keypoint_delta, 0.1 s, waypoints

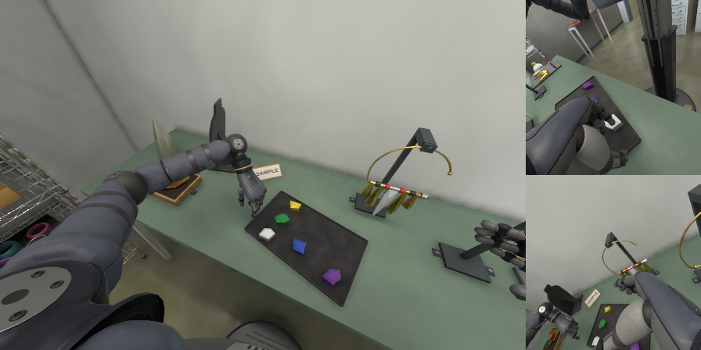R 354 263 100, -83 28 49, 54 16 82, 96, tips 15 -12 123, 21 106 124, 4 106 125, -13 107 122, -28 104 102. L -53 511 351, -13 99 -11, -65 0 76, 29, tips 16 -16 125, 15 -77 126, 6 -43 74, -10 -40 66, -21 -39 59. Base. Camera 619, 0 70 71, 100 0 0

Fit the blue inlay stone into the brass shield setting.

R500499500t500500500 L540500473512501523493500501t500500500m500500500r500500500l500500500
